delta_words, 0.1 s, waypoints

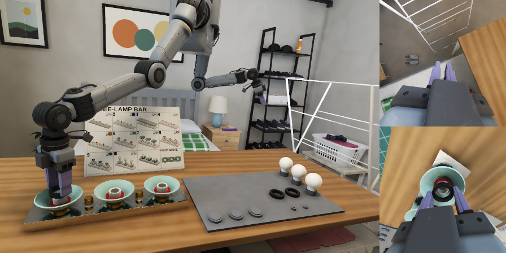R -347 351 548, 0 100 0, -87 0 48, 51. L 506 176 1414, 49 87 1, -28 17 -94, 14. Base. Camera 446, 2 26 97, 100 -8 0

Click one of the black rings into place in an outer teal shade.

R down 2 ccw 1 close 10 L right 0 B500500500
